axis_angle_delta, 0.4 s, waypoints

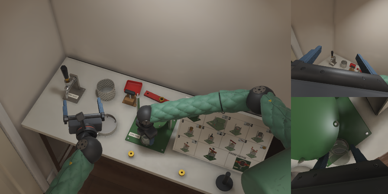R 720 208 858, -1 0 -100, -90 -43 0, 68. L 632 464 1381, 99 -1 -12, -3 -99 -15, 110. Base. Camera -145 404 2482, 56 -12 -82, -23 -97 -1

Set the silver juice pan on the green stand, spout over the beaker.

right position: 0.0 -0.2 2.3; rotation: -0.01 -0.69 0.73 0.4
left position: 0.7 -0.3 -2.1; rotation: -0.98 0.19 0.03 16.2; gripper: 10.1
base: 0.0 0.0 0.0
